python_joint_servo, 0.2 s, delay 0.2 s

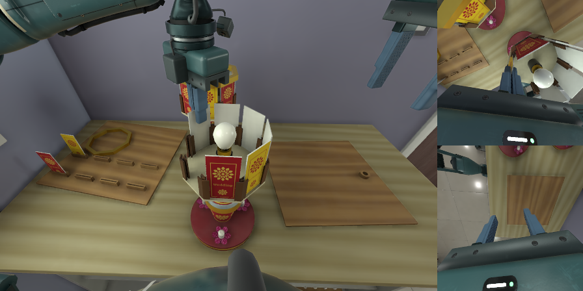R joints 151 42 -122 100 -46 97 116, 382 -211 372, 0 0 -100, 93 37 0, 56. L joints 112 28 -85 98 -68 101 -149, 412 79 292, 0 -1 -100, -68 -74 0, 1. Torso joints 347. Base. Head 6 41. Camera 113 9 482, 75 8 -66, 11 -99 0
right.servo_j([2.642, 0.735, -2.123, 1.753, -0.806, 1.694, 2.033])
right.gripper.move(0.056)
left.servo_j([1.963, 0.486, -1.486, 1.718, -1.183, 1.768, -2.597])
left.gripper.move(0.001)
torso.move(0.347)
base.move(0.000, 0.000, 0.000)
head.move(0.110, 0.722)

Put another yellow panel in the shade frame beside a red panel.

left.servo_j([1.962, 0.487, -1.487, 1.719, -1.184, 1.767, -2.597])
left.gripper.move(0.014)
head.move(0.109, 0.722)
